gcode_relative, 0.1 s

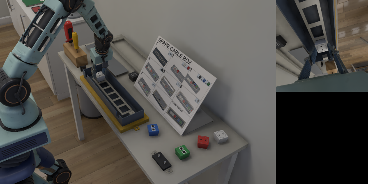R 465 291 79, -1 34 -94, -100 -2 0, 44. Base. Camera 18 -889 974, 39 67 -64, 87 -50 0

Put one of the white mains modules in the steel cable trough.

G91 G1 X-0.3 Y0.0 Z-3.7 A0.4 B-0.2 C0.0 S34.0
